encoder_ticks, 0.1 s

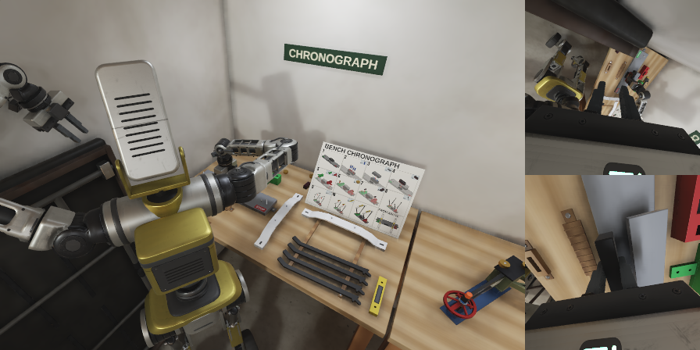R joints 77 62 -89 108 -99 82 16, 412 -281 78, 0 0 -100, 52 -86 0, 23. L joints -15 130 60 98 148 -92 91, 330 181 503, 15 -38 -91, 64 -66 38, 26. Torso joints 431. Base. Camera -547 -17 886, 72 -34 -61, -43 -90 -1
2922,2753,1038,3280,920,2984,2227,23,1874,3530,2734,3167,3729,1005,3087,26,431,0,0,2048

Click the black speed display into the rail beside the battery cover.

2900,2784,1058,3255,984,2934,2158,0,1874,3531,2734,3167,3730,1006,3088,26,431,0,0,2048
